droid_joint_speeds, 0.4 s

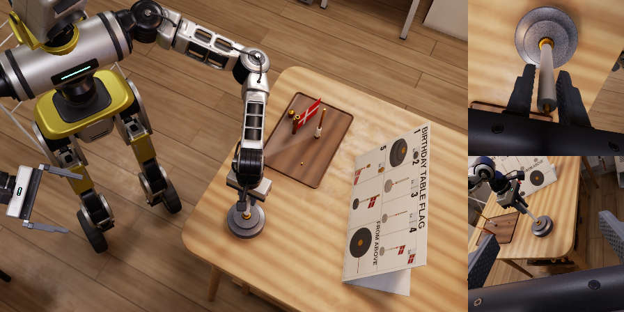R joints 29 74 -16 136 -87 43 15, 400 -146 408, 52 75 -40, 70 -65 -30, 110. L joints 65 45 -70 84 -108 90 -22, 500 264 163, 0 0 -100, -85 -53 0, 24. Torso joints 462. Camera 982 -79 1434, -42 26 -87, 51 86 1

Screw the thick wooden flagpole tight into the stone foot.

[0.00, 0.00, 0.00, 0.00, 0.00, 0.00, 0.00, 0.00, -0.11, -0.04, 0.17, 0.00, -0.10, 0.08, 2.13, 0.78, 0.000]
